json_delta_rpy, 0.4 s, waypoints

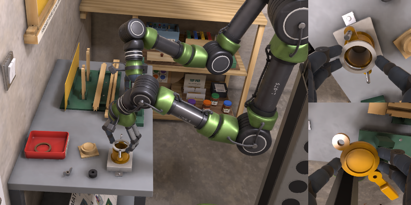R 506 31 127, 0 0 -100, 37 -93 0, 52, tips 0 -35 146, 12 34 146, -12 33 146. L 498 232 82, 0 0 -100, 95 -30 0, 46, tips 0 31 145, 12 -33 146, -12 -32 146. Base. Camera 301 1189 920, 9 -82 -57, -98 -16 8

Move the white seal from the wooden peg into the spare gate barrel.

{"right": {"position": {"x": -0.1, "y": -0.1, "z": 0.3}, "grip": 0.29, "thumb": {"thumb_x": 0.0, "thumb_y": 15.6, "thumb_z": -2.6}, "index": {"index_x": 0.0, "index_y": -13.7, "index_z": -2.0}, "middle": {"middle_x": 0.0, "middle_y": -12.7, "middle_z": -2.1}}, "left": {"position": {"x": 1.9, "y": -1.3, "z": -8.7}, "rotation": {"roll": 0.2, "pitch": 0.5, "yaw": -1.5}, "grip": 0.25, "thumb": {"thumb_x": 0.0, "thumb_y": -15.5, "thumb_z": -3.8}, "index": {"index_x": 0.0, "index_y": 14.4, "index_z": -3.0}, "middle": {"middle_x": 0.0, "middle_y": 12.8, "middle_z": -2.8}}, "base": {"forward": 0.1, "left": 0.1, "turn_left": 0.0}}
